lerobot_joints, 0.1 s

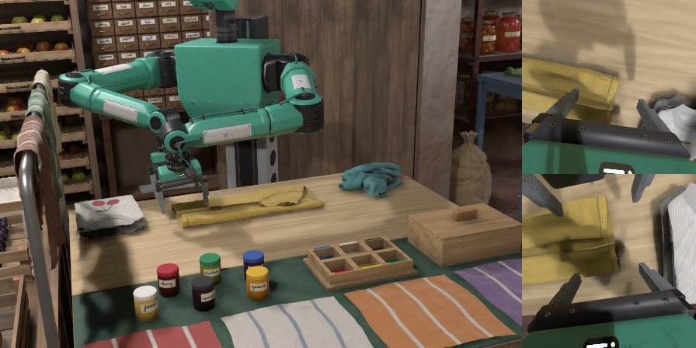R joints 90 17 -100 99 -95 70 -136, 548 44 844, 8 16 -98, 63 -77 -7, 110. L joints 83 26 -89 78 94 -91 91, 643 121 845, -19 -5 -98, 62 -78 -8, 110. Torso joints 556. Base. Camera 2028 930 1462, -87 -36 -32, -37 93 -4
{"right_j1.pos": 90.2, "right_j2.pos": 17.0, "right_j3.pos": -99.9, "right_j4.pos": 99.3, "right_j5.pos": -95.3, "right_j6.pos": 70.5, "right_j7.pos": -135.7, "right_grip.pos": 100, "left_j1.pos": 83.2, "left_j2.pos": 26.4, "left_j3.pos": -88.6, "left_j4.pos": 78.5, "left_j5.pos": 94.4, "left_j6.pos": -91.5, "left_j7.pos": 91.1, "left_grip.pos": 100, "t1.pos": 556.1, "forward.pos": 0.0, "left.pos": 0.0, "turn_left.pos": 0.0}

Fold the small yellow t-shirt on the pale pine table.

{"right_j1.pos": 89.9, "right_j2.pos": 17.3, "right_j3.pos": -99.8, "right_j4.pos": 99.5, "right_j5.pos": -95.6, "right_j6.pos": 69.9, "right_j7.pos": -135.7, "right_grip.pos": 100, "left_j1.pos": 82.9, "left_j2.pos": 25.5, "left_j3.pos": -88.7, "left_j4.pos": 77.3, "left_j5.pos": 94.2, "left_j6.pos": -91.3, "left_j7.pos": 90.8, "left_grip.pos": 99, "t1.pos": 556.2, "forward.pos": 0.1, "left.pos": -0.1, "turn_left.pos": 0.0}
